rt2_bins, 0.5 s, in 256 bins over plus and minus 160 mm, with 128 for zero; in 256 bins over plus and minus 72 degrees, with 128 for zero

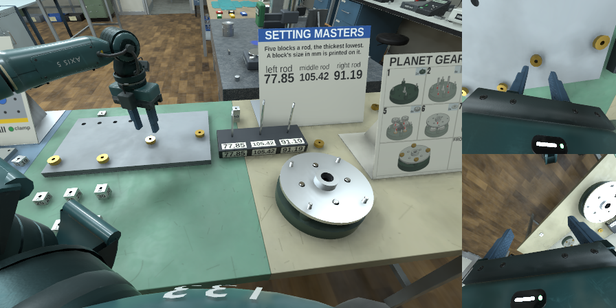R 382 -291 334, 0 0 -100, 0 100 0, 110. L 408 492 86, -1 -2 -100, 24 -97 1, 42. Base. Head 30 43. Camera 100 42 445, 63 37 -69, 51 -86 0

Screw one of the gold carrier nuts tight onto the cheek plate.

0 128 128 128 128 128 128 0 129 130 122 128 128 131 158 128 128 128 128 128
